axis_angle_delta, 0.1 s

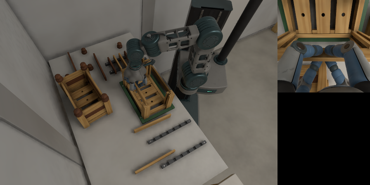R 292 -353 178, 0 0 -100, 99 -15 0, 12, tips 0 -16 156, 16 0 156, 0 16 156, -15 0 157. Base. Camera 809 -260 979, -51 -7 -86, -15 99 1

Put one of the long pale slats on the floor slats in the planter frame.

position: 0.0 0.0 -1.4; gripper: 0.0; thumb: 0.0 2.3 -1.4; index: -3.3 0.0 -2.3; middle: -0.1 -3.3 -2.3; ring: 3.6 -0.1 -2.6
base: 0.0 0.0 0.0
